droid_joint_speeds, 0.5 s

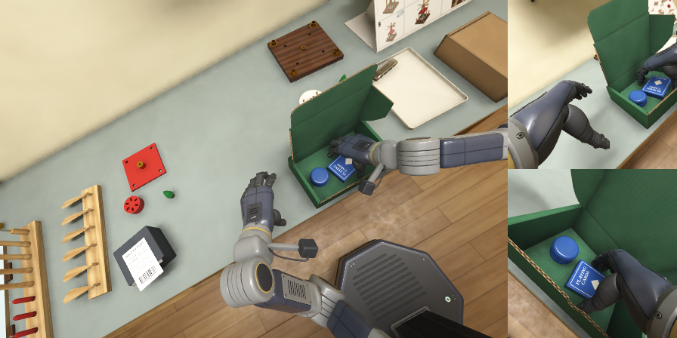R joints 14 68 -75 93 38 -84 55, 517 31 819, 0 0 -100, 96 27 0, 87, tips 15 -5 124, 21 98 126, 4 97 125, -13 98 122, -28 96 107. L joints 26 42 6 106 45 -109 -12, 498 264 927, 16 -34 -93, -93 26 -25, 96, tips 16 12 123, 21 -106 124, 4 -106 125, -13 -107 122, -28 -103 103. Torso joints 441. Base. Camera 362 285 1484, 39 -1 -92, -45 -87 -18

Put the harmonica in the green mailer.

[-0.01, 0.04, 0.04, 0.01, 0.04, -0.05, -0.01, 0.08, 0.000, 0.000, 0.000, 0.000, 0.000, 0.000, 0.000, 0.000, 0.000, 0.000, 0.000, 0.000, 0.000, 0.002, -0.001, 0.00, 0.00, 0.00, 0.00, 0.00, 0.00, 0.00, 0.00, 0.000, 0.000, 0.000, 0.000, 0.000, 0.000, 0.000, 0.000, 0.000, 0.000, 0.000, 0.000, 0.000, 0.000, 0.000, 0.000, 0.000, 0.000, 0.000]
